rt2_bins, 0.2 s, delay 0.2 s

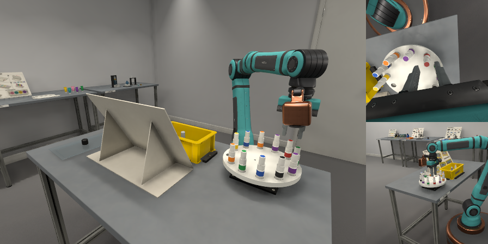R 333 174 155, 0 0 -100, 14 99 0, 36. Camera 1023 133 386, -83 -46 -31, -49 87 0

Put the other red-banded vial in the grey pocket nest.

0 128 128 113 128 128 128 171
